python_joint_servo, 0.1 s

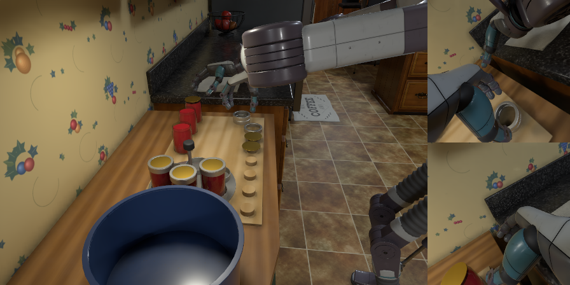R joints 86 40 -82 98 16 -40 131, 860 -21 107, 35 73 -58, 90 -43 0, 78, tips 21 9 153, 30 107 155, 6 107 154. L joints 106 39 -103 117 40 -70 85, 670 30 74, 1 -1 -100, -99 11 -1, 76, tips 21 -9 154, 34 -106 155, 9 -106 155. Torso joints 494. Base. Camera 312 1083 551, 36 -79 -50, -92 -40 -4
right.servo_j([1.493, 0.702, -1.434, 1.704, 0.282, -0.699, 2.282])
right.gripper.move(0.078)
right.move_thumb(0.021, 0.009, 0.153)
right.move_index(0.030, 0.107, 0.155)
right.move_middle(0.006, 0.107, 0.154)
left.servo_j([1.843, 0.674, -1.791, 2.044, 0.705, -1.226, 1.481])
left.gripper.move(0.076)
left.move_thumb(0.021, -0.009, 0.154)
left.move_index(0.034, -0.106, 0.155)
left.move_middle(0.009, -0.106, 0.155)
torso.move(0.494)
base.move(0.000, 0.000, 0.000)

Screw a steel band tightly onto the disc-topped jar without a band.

right.servo_j([1.492, 0.702, -1.435, 1.703, 0.282, -0.699, 2.282])
right.move_thumb(0.022, 0.009, 0.153)
left.servo_j([1.842, 0.671, -1.793, 2.043, 0.709, -1.232, 1.479])
left.gripper.move(0.077)
